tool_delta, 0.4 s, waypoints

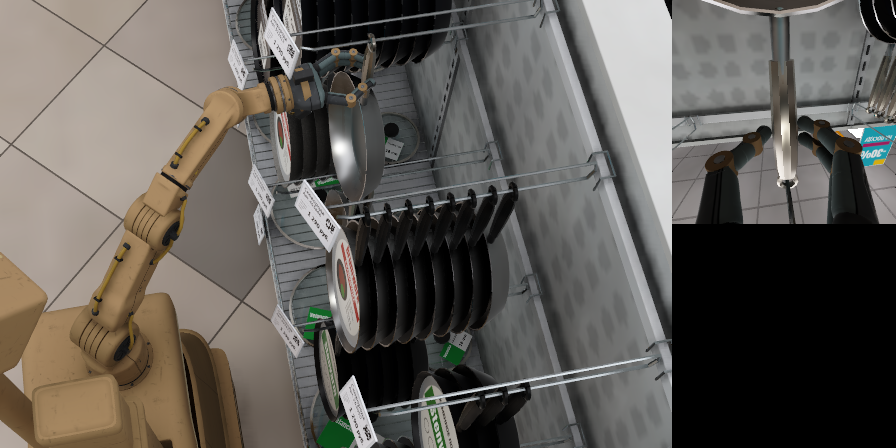R 82 1408 884, 95 1 30, -30 0 95, 26, tips 0 -20 122, 10 20 123, -10 21 123. Camera 2524, 2 92 40, 100 -3 0

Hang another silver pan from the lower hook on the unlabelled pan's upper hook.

R499500500500500500514t500492500i500508500m500507500
